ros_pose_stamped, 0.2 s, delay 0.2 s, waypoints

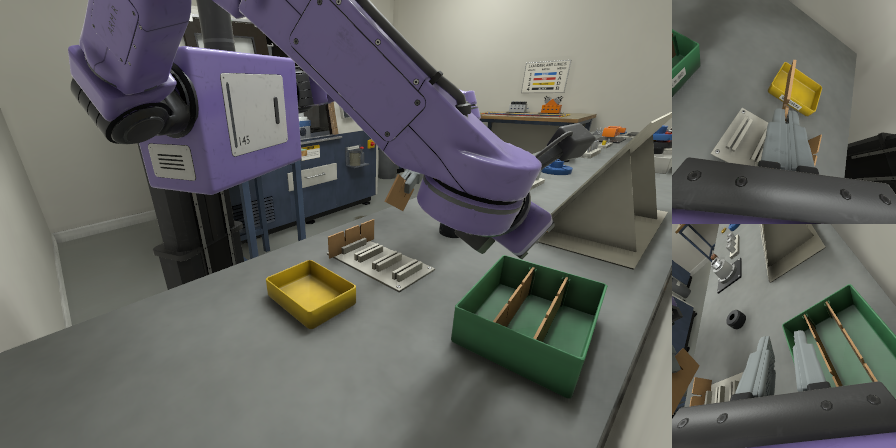R 614 -135 1016, 22 83 -51, 82 -45 -37, 24. L 447 -8 1030, -29 -79 -53, -95 15 28, 2. Base. Camera 574 -590 1196, -39 84 -38, 91 41 -3
right_pose: {position: {x: 0.6139, y: -0.1350, z: 1.0156}, orientation: {x: -0.789, y: -0.365, z: -0.318, w: 0.379}}
right_gripper: {position: 0.0240}
left_pose: {position: {x: 0.4470, y: -0.0079, z: 1.0300}, orientation: {x: 0.618, y: -0.621, z: 0.206, w: 0.436}}
left_gripper: {position: 0.0020}
base: {forward: 0.0000, left: 0.0000, turn_left: 0.000}

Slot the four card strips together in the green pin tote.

right_pose: {position: {x: 0.5880, y: -0.1444, z: 1.0674}, orientation: {x: -0.696, y: -0.095, z: -0.396, w: 0.592}}
left_pose: {position: {x: 0.5430, y: -0.0206, z: 1.0746}, orientation: {x: 0.647, y: -0.283, z: 0.269, w: 0.654}}
left_gripper: {position: 0.0000}
base: {forward: 0.0005, left: 0.0000, turn_left: 0.000}
